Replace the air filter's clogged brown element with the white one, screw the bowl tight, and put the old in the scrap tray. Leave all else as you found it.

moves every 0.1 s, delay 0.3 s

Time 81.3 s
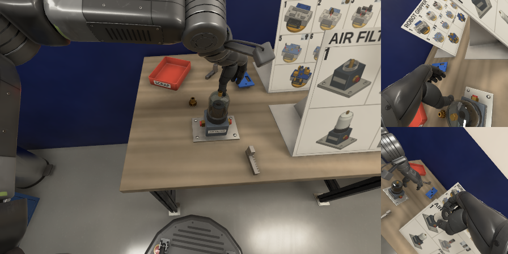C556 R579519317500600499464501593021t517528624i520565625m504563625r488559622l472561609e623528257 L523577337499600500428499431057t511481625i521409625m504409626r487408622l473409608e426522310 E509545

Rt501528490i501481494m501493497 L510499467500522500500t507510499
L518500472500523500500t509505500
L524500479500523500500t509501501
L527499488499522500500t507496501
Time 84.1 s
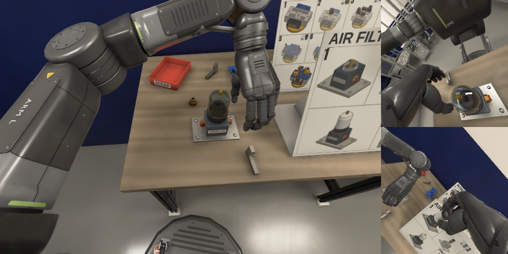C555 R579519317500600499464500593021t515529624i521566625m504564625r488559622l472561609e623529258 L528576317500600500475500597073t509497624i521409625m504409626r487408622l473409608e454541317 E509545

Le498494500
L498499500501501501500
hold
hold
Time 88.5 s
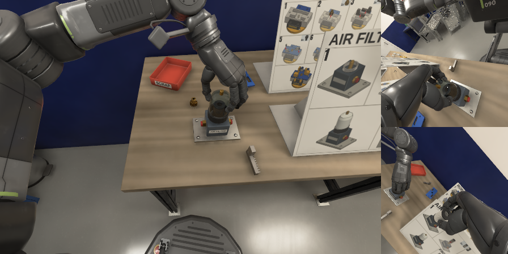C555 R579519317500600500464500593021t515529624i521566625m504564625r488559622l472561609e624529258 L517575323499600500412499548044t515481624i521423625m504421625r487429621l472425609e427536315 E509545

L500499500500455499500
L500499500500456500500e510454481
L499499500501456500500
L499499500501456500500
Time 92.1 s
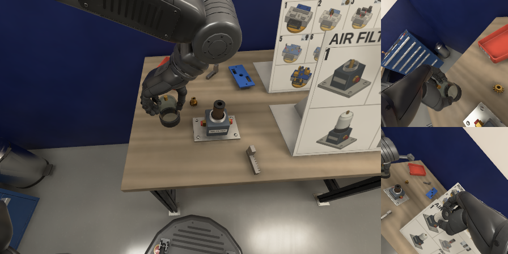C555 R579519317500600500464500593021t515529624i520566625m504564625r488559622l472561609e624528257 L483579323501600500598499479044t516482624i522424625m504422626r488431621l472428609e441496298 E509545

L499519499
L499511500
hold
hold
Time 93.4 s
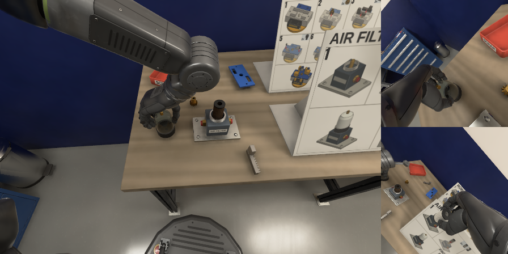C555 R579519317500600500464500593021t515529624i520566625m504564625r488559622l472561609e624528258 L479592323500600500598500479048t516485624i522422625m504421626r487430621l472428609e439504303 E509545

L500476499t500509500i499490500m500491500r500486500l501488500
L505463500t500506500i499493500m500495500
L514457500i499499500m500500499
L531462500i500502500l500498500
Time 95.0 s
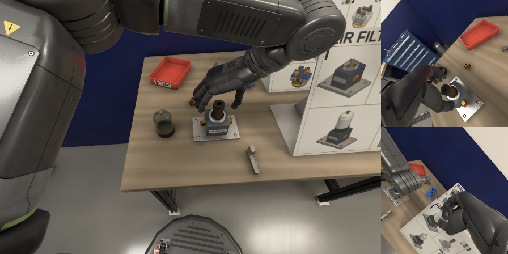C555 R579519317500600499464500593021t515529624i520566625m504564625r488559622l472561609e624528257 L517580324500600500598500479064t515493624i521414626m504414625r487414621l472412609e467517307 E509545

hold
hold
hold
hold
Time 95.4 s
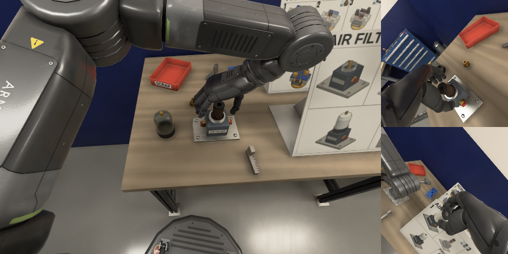C555 R579520317500600500464500593021t515529624i520566625m504564625r488559622l472561609e624529257 L517582324500600500598500479064t515493624i521414626m504414625r487414621l472412609e467521309 E509545

Lt500494500i500505500m500506500r500506500l500505500
Lt500489500i500511500m500511500r500512500l500511500
Lt499488500i500512500m500512500r500512500l500511500
Lt499489500i500512500m500512500r500512500l500510500
Lt500490500i500513500m500512500r500511500l500511500
Lt500491500i500513500m500512500r500511500l500511500
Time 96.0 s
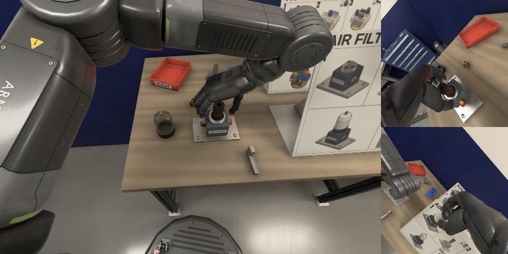C555 R579520317500600500464500593021t515529624i520566625m504564625r488559622l472561609e624529258 L517582324501600500598499479054t516488624i521419626m504419625r487419621l473417610e467521309 E509545

Lt500490500i500506500m500505500r500504500l500510500
Lt500497500m500505500r500504500
Lt501494498i500505498m500501499r500506500l500505500
Lt502483494i499512496m500505498
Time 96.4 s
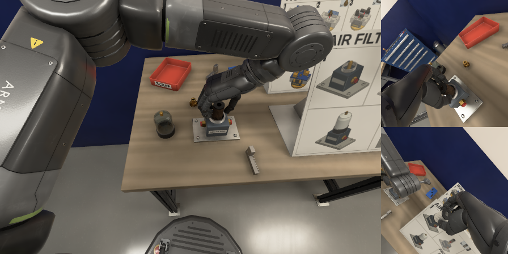C555 R579520317500600500464500593021t515529624i520566625m504564625r488559622l472561609e624529258 L517582324501600500598499479026t515475625i521434626m504434625r487434621l472431610e467521309 E509545

Lt503472489i499517494m501508496
Lt503470489i499517494
L499494499i499519493m501510496r500501500l500502500
L499486499e503492496
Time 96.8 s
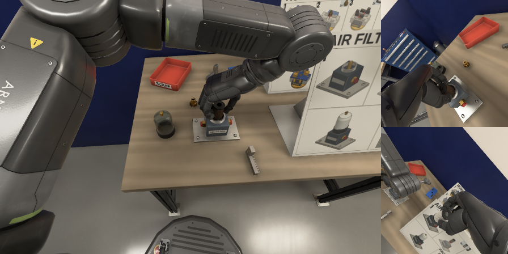C555 R579520317500600500464500593021t515529624i520566625m504564625r488559622l472561609e624529258 L517582324501600500598499479023t515473624i521436625m504435625r487440621l472439610e467521309 E509545

L497474501500502500500e499480491
L493463503500507500500e494472488
R493502499 L485456508500517500500e482460483
R482509500 L474456514500529500500e467451477
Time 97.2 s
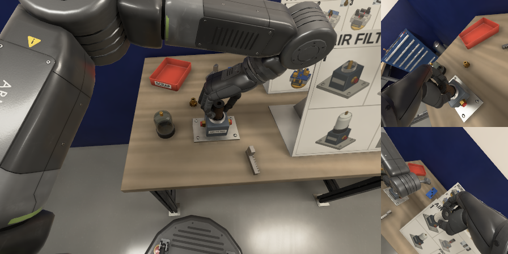C555 R579520317500600500464500593021t515529624i520566625m504564625r488559622l472561609e624529257 L517580324500600500598500479021t516471624i522436625m504435625r487442621l472440610e467519309 E509545

R469518502501500500500 L465457519500539500500e453448472
R459525504 L461459522500544500500e441463477
R454529504 L461459522500545500500e433481485
R453531504500501501500 L462461523500545500500e429497490
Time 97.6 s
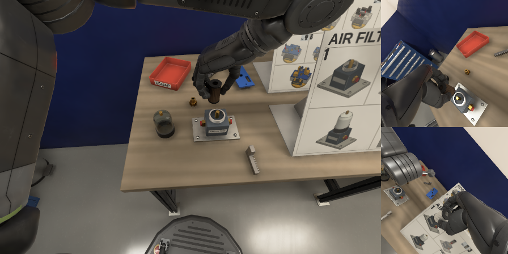C555 R575522317500600500464500593021t515529624i520566625m504564625r488559622l472561609e623530259 L510563329500600500588500453020t516471624i522436625m504435625r487442621l472441610e454499299 E509545

R452531504501501501500 L462460523500545500500e427510494
R452531504 L462460522501546500500
R452530504501500501500 L462460521501545500500
R452531503 L462461521501545501500
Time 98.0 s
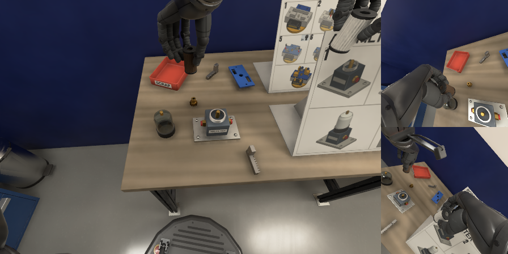C555 R561532319500600500465499594021t515529624i520566625m504564625r488559622l472561609e622532263 L498549336501600499553499415020t516471624i522436625m504435625r487442621l472441610e434494295 E509545

R452531503501500501500 L462461522500544501500
R453531504501501501500 L464463521500543500500e472520497
R454531504501501501500 L468466519500539500500
R454531503 L475473514501532500500
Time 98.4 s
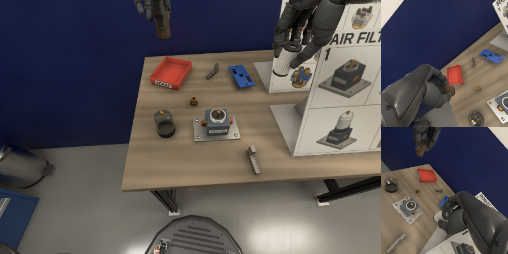C555 R540546321499600501465498594021t515529624i520566625m504564625r488559622l472561609e614535275 L482532346500600500486500401020t516471624i522436625m504435625r487442621l472441610e406505292 E509545

R462532502501500501500 L484481509501522500500
R476532501 L493491503
R489529500
R497523499 L502499498
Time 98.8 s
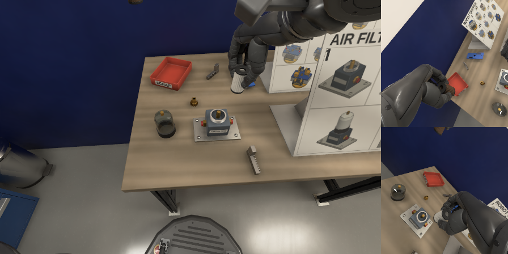C555 R524557323498600502466497594021t515529624i520566625m504564625r488559622l472561609e606537282 L471521353500600500445500417020t516471624i522436625m504435625r487442621l472441610e402509292 E509545

R500515499e503506499
R501509499t504526491
hold
hold
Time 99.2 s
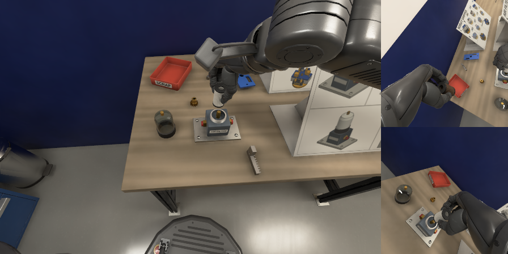C555 R517570323497600503466497594021t515529624i520566625m504564625r488559622l472561609e602543286 L469519354500600500437500422020t516471624i522436625m504435625r487442621l472441610e402510293 E509545

hold
hold
hold
R501499499
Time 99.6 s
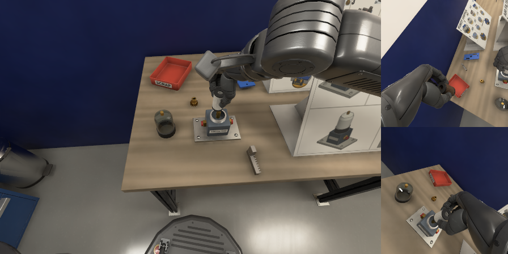C555 R517571323497600503466496594021t516528624i520565625m504563625r488559622l472561609e603543286 L469519354500600500438500422020t516471624i522436625m504435625r487442621l472441610e402510293 E509545

R502499499 L502498498
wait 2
L501499499
hold
R501500499
R502504498499500500500t502526491m500494498 Lt502473490m501511496
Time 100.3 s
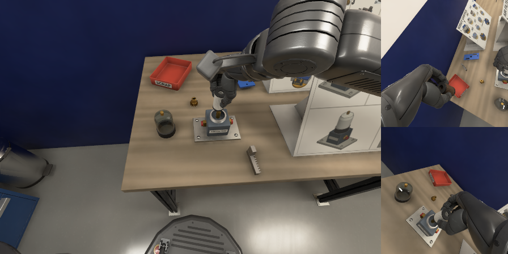C555 R517571323497600503466496594021t516528624i520565625m504563625r488559622l472561609e603543285 L469519354500600500438500422020t516471624i522436625m504435625r487442621l472441610e402510293 E509545

R504509498
R503510498499500499500
R502507499
R500505499
R500505499
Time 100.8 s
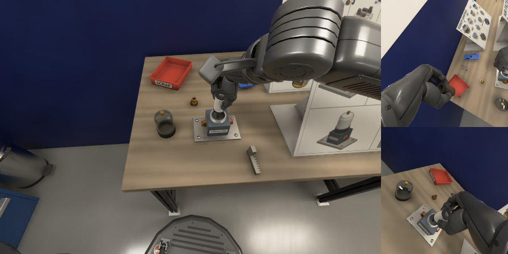C555 R518574323498600502466498594022t515528624i520565625m504564625r488559622l472561609e604545285 L470519354500600500438500422021t515471624i522436625m504435625r487442621l472441610e402510293 E509545

R500505499
R501504499
R501502499
hold
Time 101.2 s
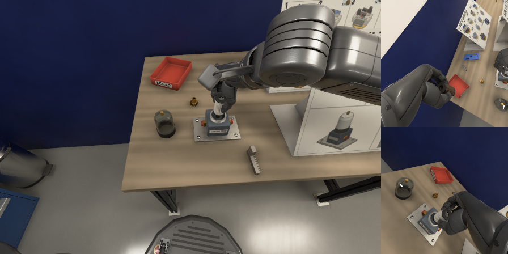C555 R518577323498600501466498594022t515528624i520565625m504564625r488559622l472561609e604546285 L470519354500600500438500422021t515471624i522436625m504435625r487442621l472441610e402510293 E509545

hold
hold
R501503499
R501506499
R501509499
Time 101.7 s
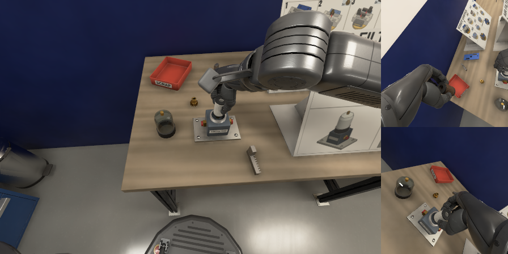C555 R518578323498600501466498594022t515528624i520565625m504564625r488559622l472561609e604547285 L470519354500600500438500422021t515471624i522436625m504435625r487442621l472441610e402510293 E509545

R500508499
R500507498
R501505498
hold
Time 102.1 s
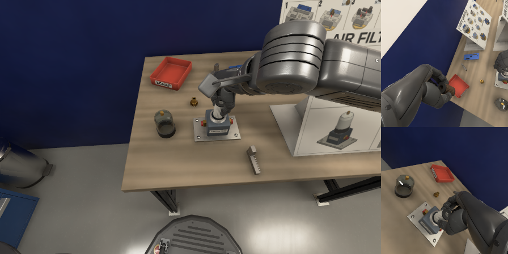C555 R518581323498600501466498594022t515528624i520565625m504564625r488559622l472561609e604549285 L469519354500600500438500422021t515471624i522436625m504435625r487442621l472441610e402510293 E509545

R501502499
Rt501526491i500479492m500493498
Lm500512495
hold
R501501499t501514497i499489497m500497499
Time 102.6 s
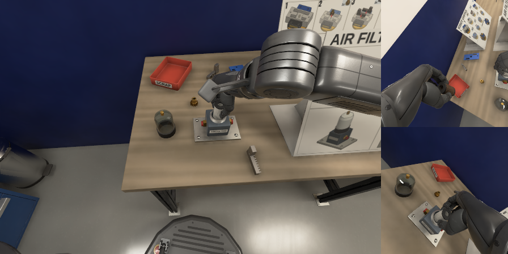C555 R518582323498600502466498594021t515528624i520565625m504564625r488559622l472561609e605550285 L470519354500600500438500422021t515471624i522436625m504435625r487442621l472441610e402510293 E509545

Rt501500500i499500500m501500500
R501500498t501499500i499501500m500501500r500501500l500501500
Rt501499500i499502500m500502500r500502500l500502500
R501499498t500499500i500502500m500502500r500503500l500503500
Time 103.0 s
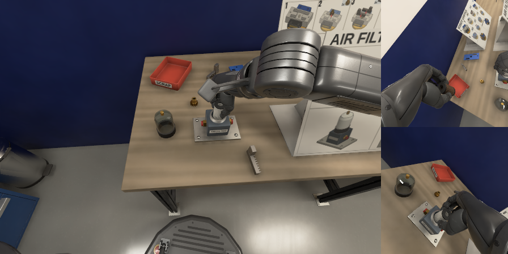C555 R518582323498600502466498594022t515528624i522565625m503564625r488559622l472561609e604550285 L470519354500600500438500422020t515472624i522436625m504436625r487442621l472441610e402510293 E509545

Rt500498500i500502500m500503500r500504500l500504500
R500492499t500492500i500508500m500509500r500513500l500513500
R500482499t500487500i500514500m500513500r500519500l499515501
R500468499t500484500i500517500m500517500l500521500
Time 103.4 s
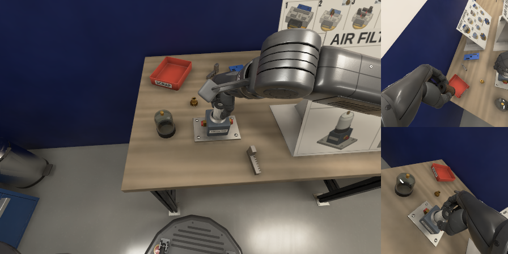C555 R518582323498600501466498594027t515526624i521569626m504567625r488562622l472564609e604550285 L470519354500600500438500422020t515472624i522436625m504436625r487442621l472441610e402510293 E509545

R500456499t500484500i500515500m500516500r500517500l501516499
R499447499i500508500r500511500e494469501
R498441499e491465501
R487449499
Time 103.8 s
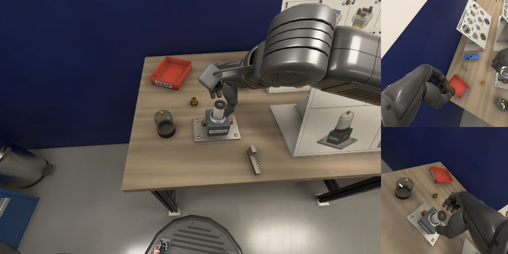C555 R518572323498600502466498594061t515510624i521586626m504584626r487582622l472586610e603544285 L469519354500600500438500422020t515472624i522436625m504436625r487442621l472441610e402510293 E509545

R470467498499501500500
R455492498
R449513498500501499500
R448526498500501499500
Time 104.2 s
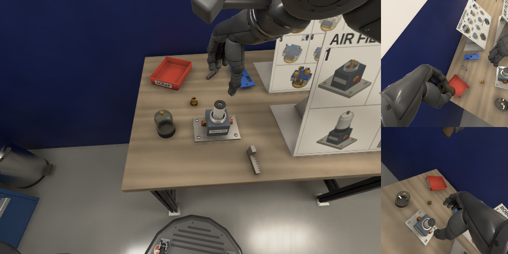C555 R513553323498600501467498594071t515504624i521589626m503589625r487589622l473590609e596532288 L469519354500600500438500422020t515472624i522436625m504436625r487442621l472441610e402510293 E509545

R449530497500501499500e454505517
R451531497e455506514
R455532497500501500500e458508511
R466532498500501500500
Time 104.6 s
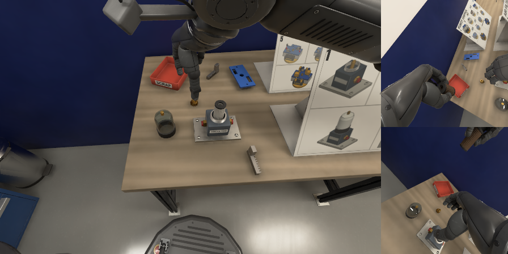C555 R495559323499600500468500595071t515504624i521589626m503589625r487589622l473590609e583531294 L469519354500600500438500422020t515472624i522436625m504436625r487442621l472441610e403510293 E509545

R483529499
R496522499
R501513498
R501504499
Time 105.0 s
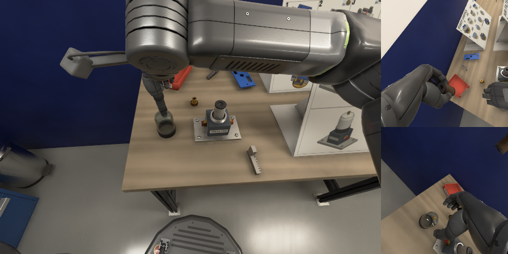C555 R479573322501600500469501595071t515504624i521589626m503589625r487589622l473590609e566535299 L470519354500600500438500422020t515472624i522436625m504436625r487442621l472441610e403510293 E509545

hold
hold
hold
hold
